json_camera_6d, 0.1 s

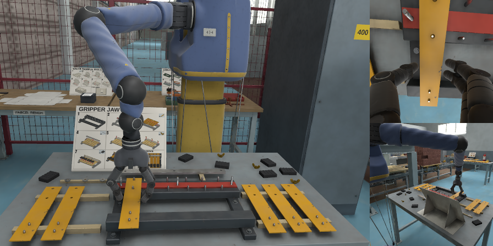R -179 244 969, -5 95 30, 99 1 11, 62, tips 0 -43 176, 15 42 178, -15 42 178. Base. Camera 607, 5 -95 -30
{"arm": {"position": [-0.179, 0.244, 0.969], "rotation": [-0.104, -0.307, 0.946, 0.994, 0.011, 0.113], "gripper": 0.062, "thumb": [0.000, -0.043, 0.176], "index": [0.015, 0.042, 0.178], "middle": [-0.015, 0.042, 0.178]}, "base": [0.000, 0.000, 0.000]}

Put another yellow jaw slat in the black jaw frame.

{"arm": {"position": [-0.188, 0.222, 0.961], "rotation": [-0.103, -0.309, 0.945, 0.994, 0.011, 0.113], "gripper": 0.063, "thumb": [0.000, -0.043, 0.176], "index": [0.015, 0.042, 0.178], "middle": [-0.015, 0.041, 0.178]}, "base": [0.000, 0.000, 0.000]}
